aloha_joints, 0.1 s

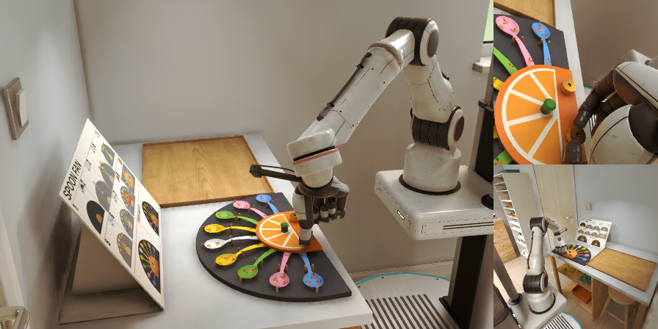R joints -43 36 80 -56 120 118, 493 298 30, 2 0 -100, -38 -92 0, 7, tips 24 45 154, 26 85 156, 9 62 96, -14 58 86, -30 58 77. Torso joints 387. Base. Camera 732 1252 627, -10 -91 -39, -99 12 -2
[-0.752, 0.636, 1.392, -0.983, 2.097, 2.054, 0.05, 0.024, 0.045, 0.154, 0.026, 0.085, 0.156, 0.009, 0.062, 0.096, -0.014, 0.058, 0.086, -0.030, 0.058, 0.077, 0.387, 0.000, 0.000, 0.000]

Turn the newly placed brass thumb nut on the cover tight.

[-0.661, 0.713, 1.267, -0.853, 2.257, 2.286, 0.00, 0.025, 0.051, 0.152, 0.026, 0.081, 0.154, 0.009, 0.062, 0.092, -0.014, 0.059, 0.082, -0.030, 0.059, 0.074, 0.387, 0.000, 0.000, 0.000]
